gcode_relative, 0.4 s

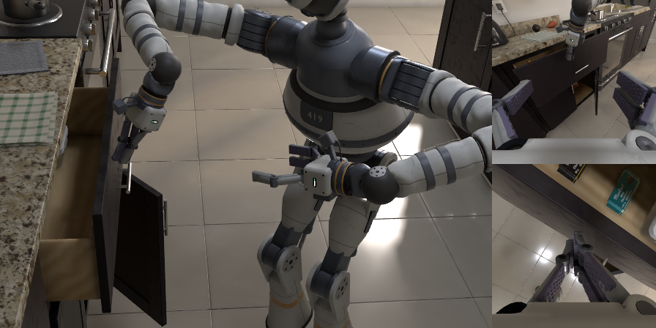R 456 -264 827, 37 -24 -90, -24 -96 15, 0. L 395 104 938, 8 -98 -20, -99 -5 -13, 120. Camera 1346 777 1703, -66 -51 -55, -63 77 4

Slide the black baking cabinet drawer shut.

T1 G91 G1 X43.8 Y-44.9 Z-1.1 A0.0 B-4.1 C-5.3 S0.0
